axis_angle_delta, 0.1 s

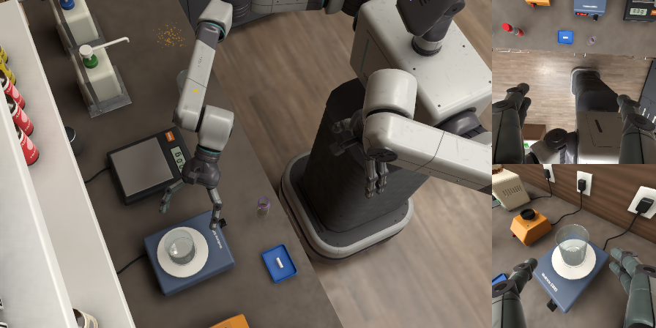R 695 90 179, 56 55 -61, 70 -71 1, 110, tips 0 -64 146, 12 63 147, -12 63 147. L 362 202 448, 0 0 -100, 0 -100 0, 126, tips 0 75 145, 12 -74 147, -12 -74 147. Camera 749 466 1365, -18 -34 -92, -91 41 3

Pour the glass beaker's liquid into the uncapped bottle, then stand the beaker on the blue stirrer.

right position: -1.0 -1.0 1.8; rotation: -0.41 0.82 0.40 0.3; gripper: 11.1; thumb: 0.0 0.0 0.0; index: 0.0 0.1 0.0; middle: 0.0 0.1 0.0
left position: 0.1 0.0 0.0; rotation: 0.66 -0.75 -0.03 0.1
